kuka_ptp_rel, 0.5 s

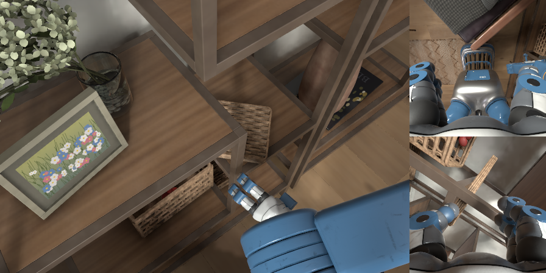R joints 19 84 -21 120 65 -88 1, 223 -465 288, 2 -98 -22, 49 -18 85, 54, tips 0 -39 116, 15 37 117, -15 38 118. L joints -49 32 -23 81 -6 78 119, 447 -18 710, 0 0 -100, 0 -100 0, 115, tips 0 72 116, 15 -71 117, -15 -71 117. Torso joints 26. Camera 459 -276 1025, -28 -42 -86, -81 59 -2

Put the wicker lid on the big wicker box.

R: PTP_REL {A1 5.43, A2 0.01, A3 2.85, A4 -20.88, A5 9.68, A6 2.85, A7 -4.39}
R: GRIP(54.2)
L: PTP_REL {A1 0.04, A2 0.00, A3 0.00, A4 0.06, A5 0.01, A6 -0.07, A7 -0.03}
